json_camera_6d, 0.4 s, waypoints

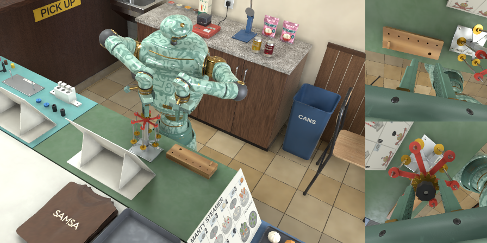R -183 -49 1761, -6 76 65, -30 -63 71, 42. L -7 -6 1682, -5 78 63, -84 -37 39, 28. Base. Camera 1356, 6 -77 -63
{"right": {"position": [-0.183, -0.049, 1.761], "rotation": [-0.951, 0.152, -0.270, -0.304, -0.631, 0.714], "gripper": 0.042}, "left": {"position": [-0.007, -0.006, 1.682], "rotation": [-0.536, 0.512, -0.671, -0.843, -0.367, 0.393], "gripper": 0.028}, "base": [0.000, 0.000, 0.000]}

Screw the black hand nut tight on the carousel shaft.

{"right": {"position": [-0.183, -0.050, 1.762], "rotation": [-0.797, 0.347, -0.495, -0.600, -0.548, 0.583], "gripper": 0.042}, "left": {"position": [-0.007, -0.006, 1.682], "rotation": [-0.536, 0.512, -0.671, -0.843, -0.367, 0.393], "gripper": 0.028}, "base": [0.000, 0.000, 0.000]}
